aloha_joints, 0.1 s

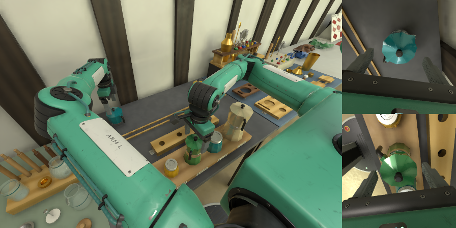R joints 88 13 -83 123 -88 96 -157, 364 35 146, 0 1 -100, 100 -6 0, 92. L joints 102 20 -119 51 114 -79 87, 788 235 121, 0 0 -100, 88 -48 -1, 102. Torso joints 583. Base. Camera 109 314 619, 62 -40 -68, -55 -84 0
[1.784, 0.353, -2.070, 0.882, 1.996, -1.386, 1.512, 0.93, 1.541, 0.226, -1.448, 2.140, -1.540, 1.677, -2.740, 0.84, 0.583, 0.000, 0.000, 0.000]

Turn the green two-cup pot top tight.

[1.784, 0.353, -2.070, 0.882, 1.996, -1.386, 1.513, 0.93, 1.528, 0.227, -1.464, 2.143, -1.561, 1.667, -2.738, 0.84, 0.583, 0.000, 0.000, 0.000]
